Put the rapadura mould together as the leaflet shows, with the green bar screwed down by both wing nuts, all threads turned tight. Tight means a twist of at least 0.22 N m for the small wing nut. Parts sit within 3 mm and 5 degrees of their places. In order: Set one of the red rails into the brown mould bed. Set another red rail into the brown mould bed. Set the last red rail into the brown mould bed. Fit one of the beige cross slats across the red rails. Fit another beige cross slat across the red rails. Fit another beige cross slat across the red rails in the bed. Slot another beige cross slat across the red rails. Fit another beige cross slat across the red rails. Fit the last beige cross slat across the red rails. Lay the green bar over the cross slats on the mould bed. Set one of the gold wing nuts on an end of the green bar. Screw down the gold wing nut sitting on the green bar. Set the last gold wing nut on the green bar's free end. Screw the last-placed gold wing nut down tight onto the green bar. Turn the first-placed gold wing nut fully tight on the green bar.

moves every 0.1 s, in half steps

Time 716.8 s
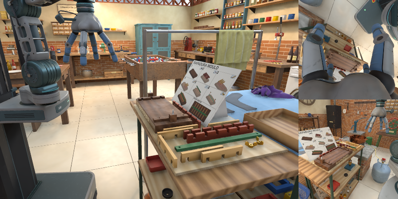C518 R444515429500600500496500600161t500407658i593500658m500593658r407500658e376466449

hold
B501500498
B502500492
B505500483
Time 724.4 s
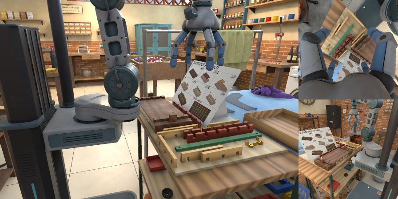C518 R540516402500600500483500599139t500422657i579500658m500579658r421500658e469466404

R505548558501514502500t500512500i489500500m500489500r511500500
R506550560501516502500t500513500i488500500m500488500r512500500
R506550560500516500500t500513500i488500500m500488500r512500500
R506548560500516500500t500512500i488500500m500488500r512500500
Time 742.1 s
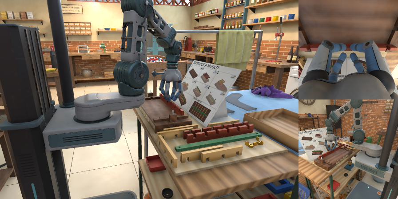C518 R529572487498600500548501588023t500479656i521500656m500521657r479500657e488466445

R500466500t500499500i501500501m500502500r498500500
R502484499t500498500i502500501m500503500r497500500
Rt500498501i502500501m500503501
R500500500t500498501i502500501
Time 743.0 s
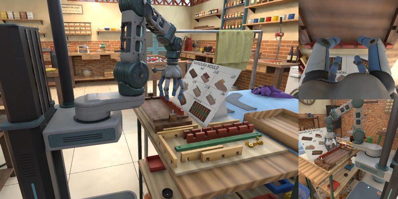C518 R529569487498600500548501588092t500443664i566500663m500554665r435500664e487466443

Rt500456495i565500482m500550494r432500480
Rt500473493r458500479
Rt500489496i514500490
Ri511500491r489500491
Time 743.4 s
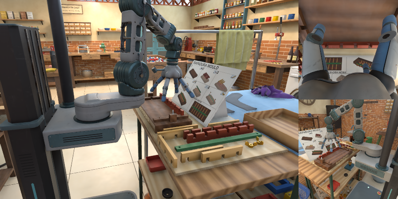C518 R529569487498600500548501588161t500407658i617500644m500593658r380500642e487466443

Ri509500493
R500496500t500512500i506500495m500489500r497500497
R500490500m500488500
R502486495t500511499m500489499
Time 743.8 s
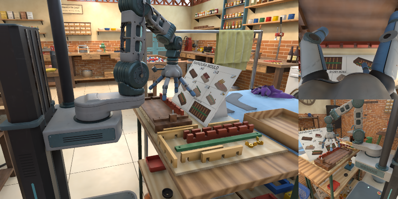C518 R529567487498600500548501588146t500418658i624500638m500583658r376500638e486466443

R504484487t500511499m500490499
R506486477502498499500t500512500m500489500
R510492466t500513500m500488500
R511498456500496500500t500513500m500488500
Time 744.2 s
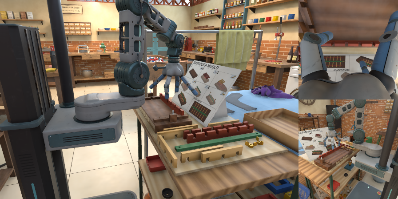C518 R530565481499600501547500588118t500433657i624500638m500570658r376500638e484465439

R513500451t500512500m500489500
R512500449500496500500t500512500m500489500
R514500448500494500500t500512500m500488500
R515502450500494500500t500512500m500488500
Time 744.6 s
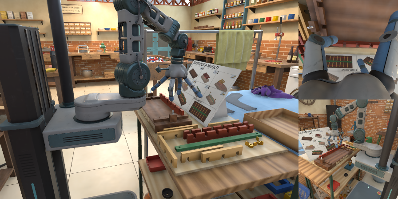C518 R533565470498600501544500590088t500449657i624500638m500556658r376500638e483465433

R517504449498494501500t500512500m500488500
R517504449498492501500t500512500m500488500
R519504450500492500500t500512500m500488500
R520504452500490500500t500512500m500487500
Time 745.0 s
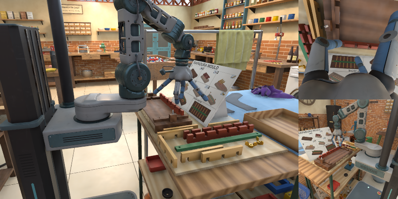C518 R537566459498600501538500592058t500465657i624500638m500542658r376500638e484465428

R520506452499490498500t500512500m500487500
R523508452499490498500t500512500m500487500
R523508452500488500500t500512500m500487500
R527508455500486500500t500512500m500487500
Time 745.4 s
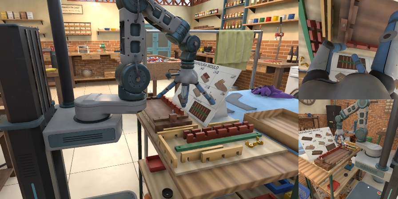C518 R541568449498600500530500595027t500480658i624500638m500526658r376500638e486465424

R527510455499486498500t500505500m500487500
R527512457499486498500m500496499
R530512458500484500500t500507497i498500501m500491496r501500501
R533512459500482500500t500502500i499500500m500496500r500500499
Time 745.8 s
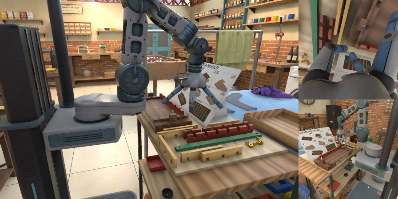C518 R548570440498600500518500598009t500487656i623500639m500516656r377500639e490466422

R531514460499482498500t500505497i498500502m500490496r501500501
R532514461499482498500t500509495i496500503m500483491r505500504
R533516463499480498500t500501500i501500500m500499499r499500500
R536518464501480497500t500503499i497500503m500496498r503500503
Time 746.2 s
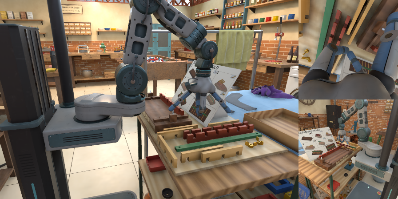C518 R555574431499600500504500600000t500491655i622500640m500508654r378500640e497467419

R536518466501480497500t500498502i493500505m500504503r507500505
R536518466500478500500t500495502i502500498m500507503r498500498
R537518468500478500500m500506504
R537518470499478498500
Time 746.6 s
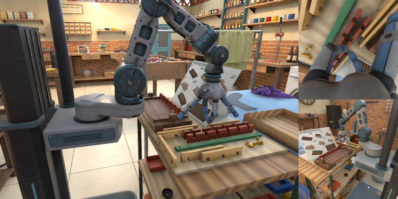C518 R562578424499600500488500599009t500486657i622500639m500514657r378500639e504469416

R532516475499480498500t500499501m500501501
R529514481499482498500t500504500m500495500
R526512485499486498500t500504500
R520510486499490498500t500505500m500495500
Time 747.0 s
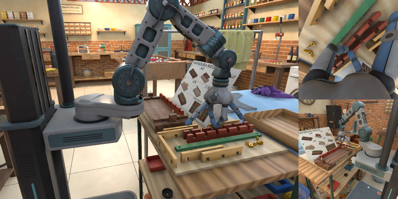C518 R568580420500600500475500597002t500489657i624500638m500510657r376500638e510472415

R512508489502492499500t500504500m500495500
R509504495m500497500
R504502498499498498500t500505498i499500501m500492496r501500501
Rt500511494i494500505m500483490r506500505
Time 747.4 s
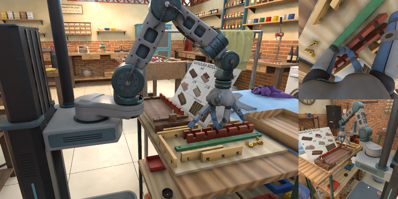C518 R570581419500600500472500596000t500492657i623500639m500508658r377500639e512473414

R498500501500500500500t500506497i493500506m500490495r507500506
Rt500503499i493500505m500495498r507500505
Rt500502499i493500505m500496498r507500505
R500504500i493500505r507500505
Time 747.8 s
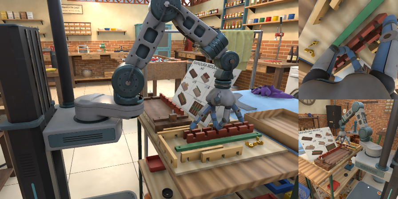C518 R570581419500600500472500596000t500492658i614500646m500508658r386500646e512473414

R500514500i496500503m500495497r504500503
R500520500i497500502r503500502
R500514500t500502498i499500501r501500501
R504504500m500496497
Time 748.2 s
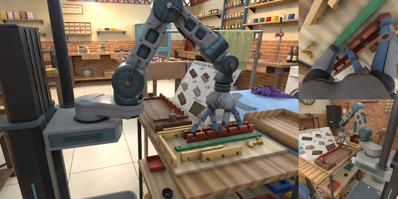C518 R570585419500600500472500596000t500492657i611500648m500507657r389500648e514474414

R513500498t500505497i501500499m500491495r499500499
R525500496t500511494i499500501m500484490r501500501
R533500494i494500504m500483490r506500504
R535500494t500508496i493500504m500488493r507500504
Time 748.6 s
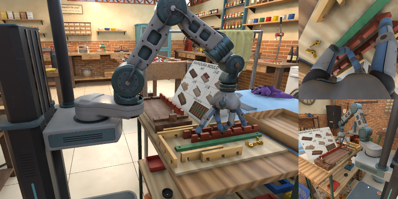C518 R575584418500600500472500596000t500493656i608500650m500507657r392500650e517476414

R531500495i493500504m500487493r507500504
R519500497i493500504r506500503
R504498500i493500503r507500503
R496490500t500509495m500486492
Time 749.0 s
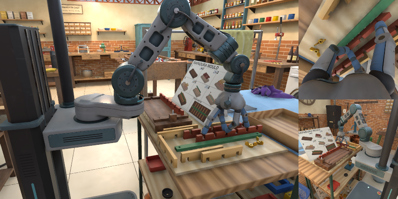C518 R578584418500600500472500596000t500493657i599500655m500507657r400500654e520478414

R496480500i497500501
R497478499t500511494m500483490r501500501
Rt500513493m500481488
Rt500514492m500478486r501500501
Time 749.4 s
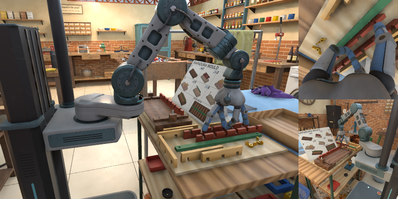C518 R578581417500600500472500596000t500493657i598500655m500507657r402500656e517476414

Rt500515491m500476484
Rt500517490m500474482
R503494501t500514491i502500499m500478484r497500499
R508486503t500502496i512500494m500492493r487500493
R516490505t500489500i517500490m500509499r485500491
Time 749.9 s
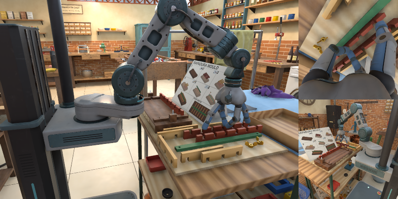C518 R579579418500600500472500596000t500492656i604500652m500507656r395500652e517476414

R523508506t500485501i521500486m500516501r480500486
R521516505i517500488r486500490
R511510504t500494501i509500493m500509502r489500491
Ri505500496m500503501r494500495
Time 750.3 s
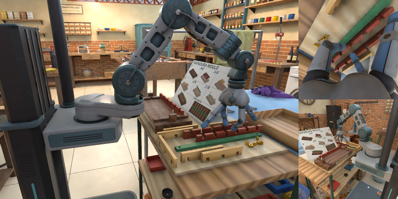C518 R582581419500600500472500596024t500478657i623500640m500521657r378500640e521478415

hold
Rt500501500m500499500
R500508500
R500522500
R500534500t500501500m500499500
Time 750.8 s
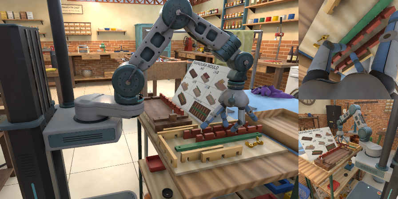C518 R582583419500600500472500596023t500479657i624500638m500521658r376500638e522479415

R500534500
R500524500t500504500m500495500
Rt500504500m500495500
Rt500504500m500495500
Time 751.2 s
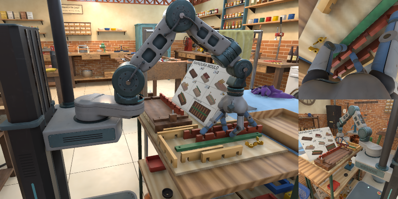C518 R582589419500600500472500596016t500483657i624500638m500517658r376500638e524481415

Rt500504500m500495500
Rt500504500m500495500
Rt500505500m500494500
Rt500503498m500495497
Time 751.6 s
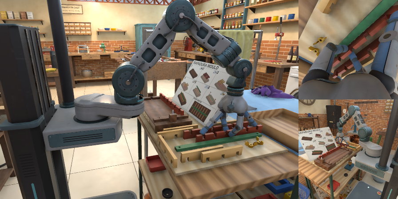C518 R582588419500600500472500596008t500486658i624500638m500513659r376500638e524481415

Rt500509495i497500503m500485491r503500502
Rt500515490i493500506m500476483r506500505
Rt500516490i493500506m500474482r507500506
R494492496499504498500t500516490i493500506m500474483
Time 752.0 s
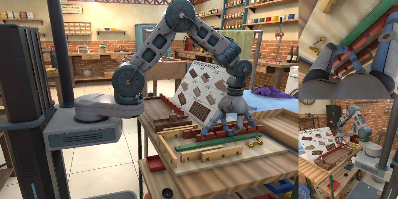C518 R582588419500600500472500596005t500488656i620500641m500512657r378500640e524481415

R482478491498510496500t500516491i493500505r507500505
R468456485499522494500r507500505
R453436479498532492500i493500505r507500505
R443424473499536489500
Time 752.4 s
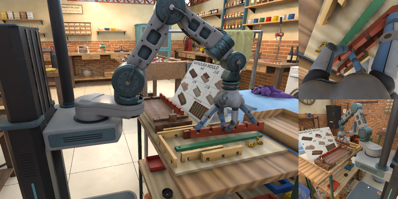C518 R576580416505600499487502599005t500488656i620500642m500512657r380500641e514474413

R440420470499536489500r507500505
R441424463500516491500
R446436456501482493500
R448448455501456497500
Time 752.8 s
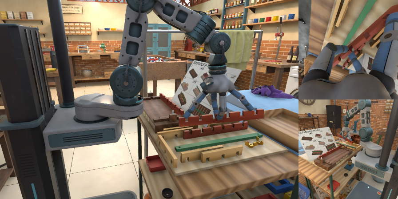C518 R564565408513599498496502600005t500488656i620500641m500512657r380500641e492466409

R451458465498444501500
R449464483496440502500
R445470503496438504500
R440476524497440508500
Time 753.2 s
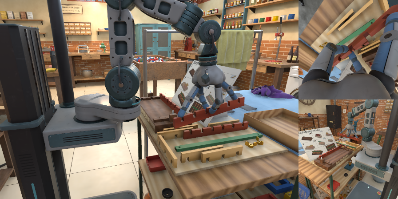C518 R553557404513599501455504589005t500488656i620500641m500512657r381500641e477465404

R438484545496442511500
R433490563496444513500
R434494578495448516500
R438496585496452518500
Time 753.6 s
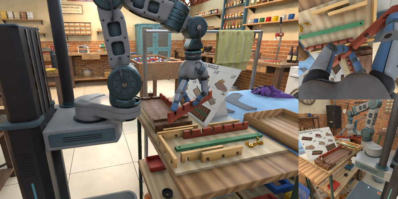C518 R539554417503600502423502564005t500488656i620500641m500512657r381500641e469466404

R438498590498454519500
R438498590499454521500
R437500588501454520500
R438500590504454521500
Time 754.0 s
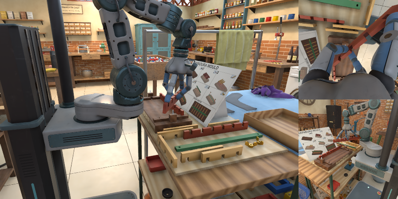C518 R526554435490600499406491534005t500488656i620500641m500512657r381500641e470466406

R438500590504454521500
R443504592505456518500
R449512593506458512500
R465526594508462503500
